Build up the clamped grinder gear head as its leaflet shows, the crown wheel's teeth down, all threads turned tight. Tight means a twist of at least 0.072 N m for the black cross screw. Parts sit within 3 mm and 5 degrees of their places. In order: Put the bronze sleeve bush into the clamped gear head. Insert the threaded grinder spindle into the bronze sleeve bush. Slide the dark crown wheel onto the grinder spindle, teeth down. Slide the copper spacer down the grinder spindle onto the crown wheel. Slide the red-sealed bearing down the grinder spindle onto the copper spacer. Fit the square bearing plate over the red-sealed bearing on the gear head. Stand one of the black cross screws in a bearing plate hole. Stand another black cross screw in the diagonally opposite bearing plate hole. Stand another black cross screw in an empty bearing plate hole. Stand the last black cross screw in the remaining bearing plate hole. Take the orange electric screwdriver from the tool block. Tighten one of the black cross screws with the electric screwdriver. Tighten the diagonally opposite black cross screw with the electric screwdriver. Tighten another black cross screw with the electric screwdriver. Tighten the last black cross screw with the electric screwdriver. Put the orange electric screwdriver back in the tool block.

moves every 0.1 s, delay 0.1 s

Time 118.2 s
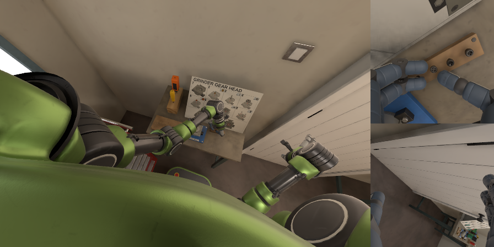C566 R634670290559564548550424541126t500425646i512574647m488574647e548654220 L549726334500600500557500418012t500515630i512486631m488486631e479645291 E520566

Lm500505500
Lt500495500i500505500m500505500
Lt500495500i500505500m500505500
Lt500495500i500505500m500505500
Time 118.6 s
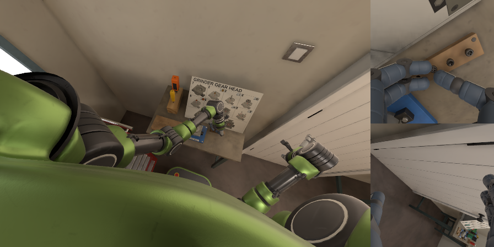C566 R634670290559564548550423541126t500425646i512574647m488574647e548654220 L549726334500600501557500418002t500510630i512491631m488491631e479645291 E520566

Lt500499499i500501499m500501499
Li500501498
hold
Lt500498499i500503498m500501500
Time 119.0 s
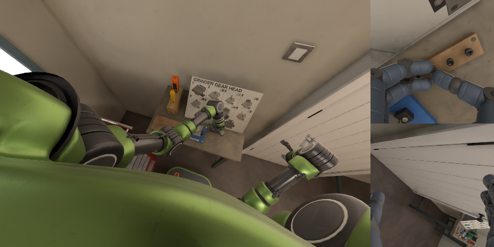C566 R634670290559564548550424541126t500425646i512574647m488574647e548654220 L549726334500600501557500418000t500509629i512491631m488493630e479645291 E520566

Lm500501500
hold
hold
L498499499
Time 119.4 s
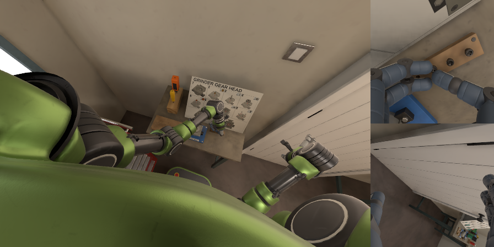C566 R634670290559564548550423541126t500425646i512574647m488574647e548654220 L549726334500600501557500418000t500508629i512491631m488493630e479645291 E520566

L497499498
L496498498
L496497498
L497496498
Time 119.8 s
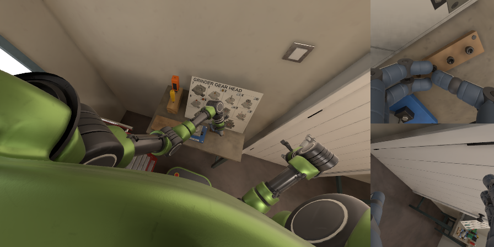C566 R634670290559564548550424541126t500425646i512574647m488574647e548654220 L549725334500600501557500418000t500508629i512492631m488493630e479646290 E520566

hold
hold
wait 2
L499496500
L499493500
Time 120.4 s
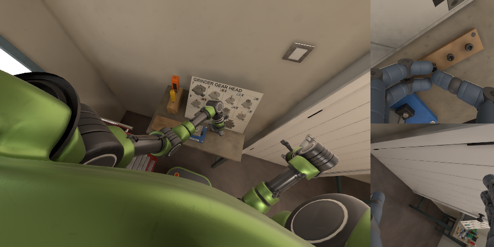C566 R634670290559564548550424541126t500425646i512574647m488574647e548654220 L548725334500600501557500418000t500508629i512492631m488493630e478646290 E520566

L499489499
L498486499
L492482500499499502500
L484479502499498503500
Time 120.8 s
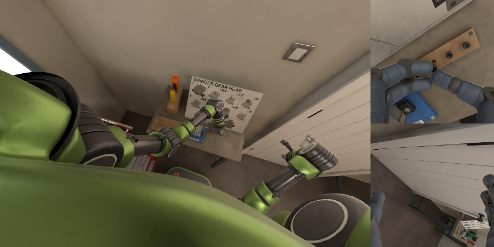C566 R634670290559564548550424541126t500425646i512574647m488574647e548654220 L548722334500600501557500418000t500508629i512492631m488493630e478646289 E520566

L472477503498497506500
L463477505497496507500
L456477506496496509500
L454479506495495509500
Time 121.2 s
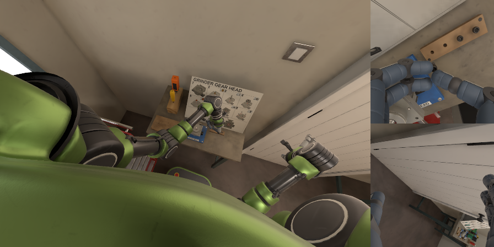C566 R634670290559564548550424541126t500425646i512574647m488574647e548654220 L541714335495600499559502420000t500508629i512492631m488493630e474648288 E520566

L459484505496496508500
L467490504497496507500
L479495502
hold
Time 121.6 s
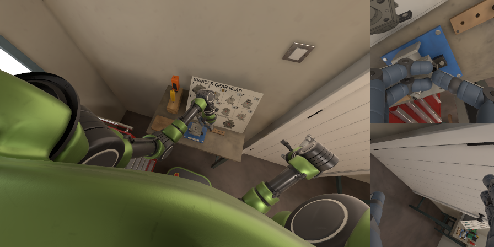C566 R634670290559564548550423541126t500425646i512574647m488574647e548654220 L527709337486599493563503422000t500508629i512492631m488493630e469649287 E520566

hold
hold
hold
L499503498
L498507497
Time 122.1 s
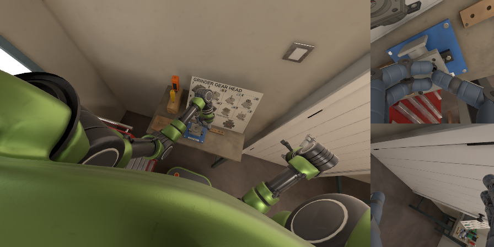C566 R634670290559564548550423541126t500425646i512574647m488574647e548654220 L525708337484598493564504423000t500508629i512492631m488493630e469649286 E520566

L497509497
L498508498
L498505499
hold
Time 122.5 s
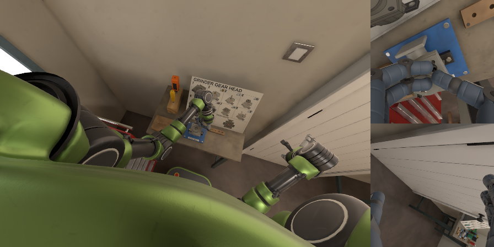C566 R634670290559564548550423541126t500425646i512574647m488574647e548654220 L524711336484598493564505423000t500508629i512492631m488493630e468650286 E520566

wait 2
L500500499
hold
L500501499
L499502499
L499503499
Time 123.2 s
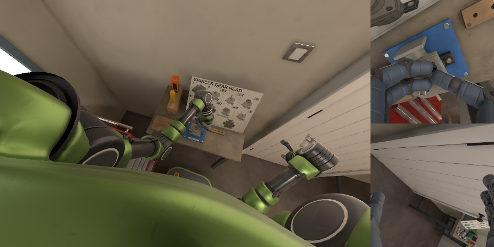C566 R634670290559564548550423541126t500425646i512574647m488574647e548654220 L524712336484598493564504423000t500508629i512492631m488493630e468650286 E520566

hold
hold
hold
L499500499
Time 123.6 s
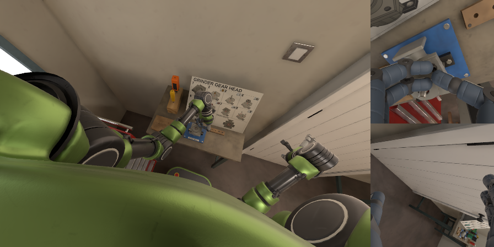C566 R634670290559564548550423541126t500425646i512574647m488574647e548654220 L524713336484598493564504423000t500508629i512492631m488493630e468650286 E520566

L499501500
hold
L499500500
hold
hold
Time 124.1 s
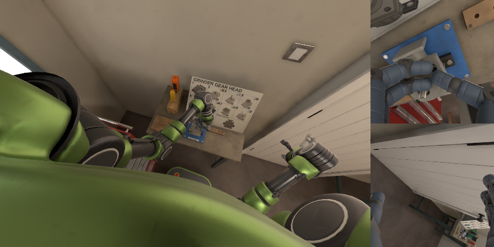C566 R634670290559564548550423541126t500425646i512574647m488574647e548654220 L524713336484598493564504423000t500508629i512492631m488493630e469650286 E520566

L499499499499500500500t500499500i500501500
Lt500500499i500501500
Lt500502500i500498500m500498500
Lt500503500i500497500m500497500
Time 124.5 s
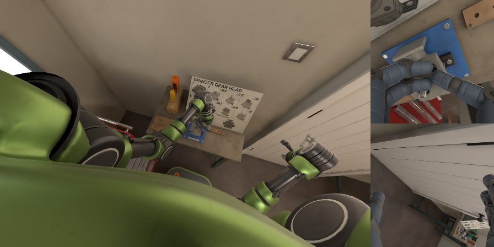C566 R634670290559564548550423541126t500425646i512574647m488574647e548654220 L524713336484598492564504423000t500508629i512492631m488493630e469650286 E520566

Lt500506500i500494500m500494500
Lt500506500m500494500
hold
hold
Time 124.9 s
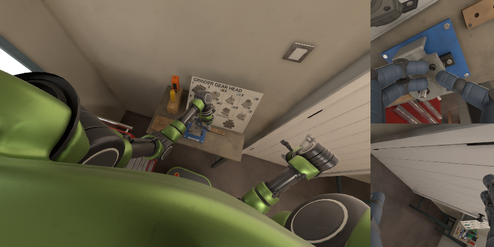C566 R634670290559564548550423541126t500425646i512574647m488574647e548654220 L524713336484598492564504423010t500514629i512487631m488488630e469650287 E520566

L499500499
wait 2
L499496499
L499493499
L499489499
L501487499
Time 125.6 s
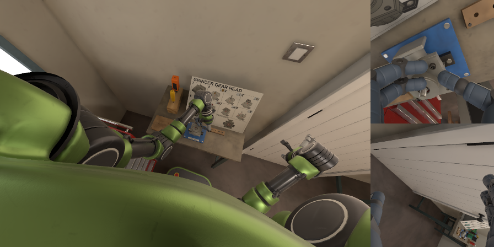C566 R634670290559564548550423541126t500425646i512574647m488574647e548654220 L524712336484598492564504423012t500515629i512486631m488486630e469650286 E520566

L509489499501500498500
L520495498502499496500
L536507497502499494500
L549517496503498492500
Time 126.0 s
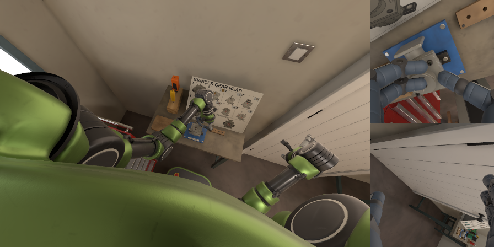C566 R634669290559564548550423541126t500425646i512574647m488574647e548654220 L527709336486599493564503423012t500515629i512486631m488486630e469649286 E520566

L558524495503498491500
L559526494503498491500
L551524495503498492500
L541521496503499493500
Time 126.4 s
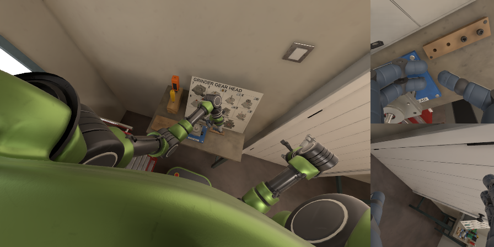C566 R634670290559564548550424541126t500425646i512574647m488574647e548654220 L545716335495600495566500425012t500515629i512486631m488486630e476647290 E520566

L524516496
L510512495502501497500
L500508495
L497506495501501499500
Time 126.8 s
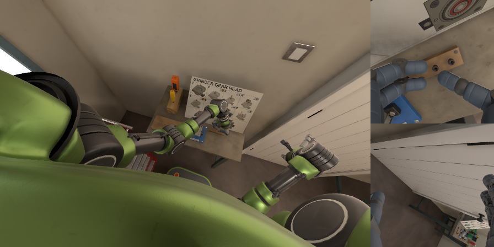C566 R634670290559564548550424541126t500425646i512574647m488574647e548654220 L555722334500600498566498425012t500515629i512486631m488486630e482644292 E520566

L497504497501501500500
hold
hold
hold
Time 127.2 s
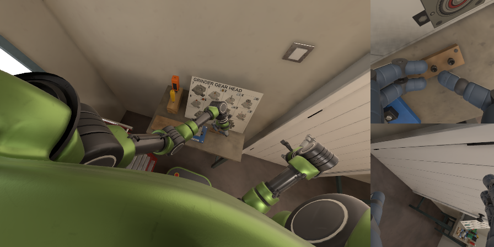C566 R634670290559564548550423541126t500425646i512574647m488574647e548654220 L555724333500600499565499424012t500515629i512486631m488486630e481644291 E520566

L498502498501501500500
L497504496
L497504496501501500500
L498502498501501500500
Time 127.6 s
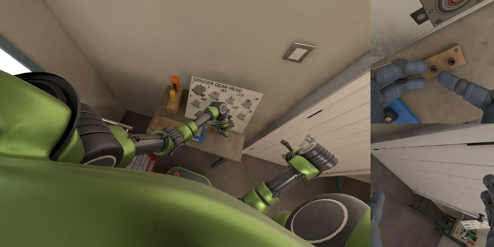C566 R634670290559564548550424541126t500425646i512574647m488574647e548654220 L555725332500600500565500424012t500515629i512486631m488486630e481645290 E520566

hold
hold
hold
Lt500496500i500505499m500504500
Lt500495500i500506499
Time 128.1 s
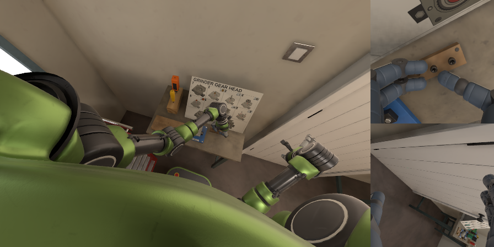C566 R634670290559564548550424541126t500425646i512574647m488574647e548654220 L554725332500600500564500423011t500515629i512487631m488487630e481645290 E520566

Lm500504500
Lt500495500i500505500m500504500
Lt500495500i500505500m500504500
Lt500495500m500504500
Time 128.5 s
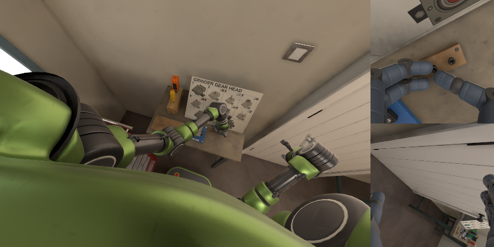C566 R634670290559564548550423541126t500425646i512574647m488574647e548654220 L555725332500600500564500423000t500509629i512492631m488492630e481645290 E520566

Lt500500499i500501499m500499500
Lt500499499i500502498m500499500
Lt500498499i500503498m500501500
Lm500501500
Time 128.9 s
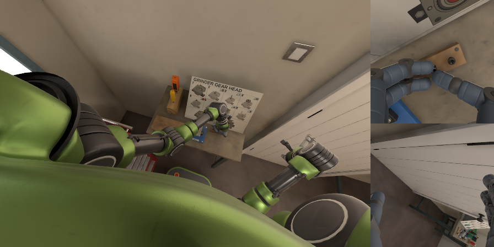C566 R634670290559564548550424541126t500425646i512574647m488574647e548654220 L554725332500600500564500423000t500508629i512493631m488492630e481645290 E520566

hold
hold
hold
L499499499
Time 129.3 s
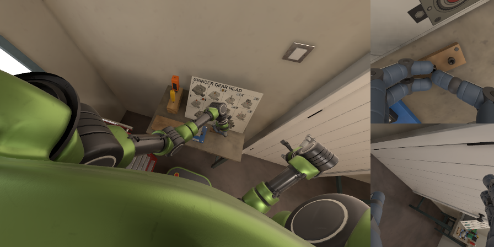C566 R634670290559564548550423541126t500425646i512574647m488574647e548654220 L555725332500600500564500423000t500508630i512492631m488493630e481645290 E520566

L499498499
hold
L498497499
L498496499
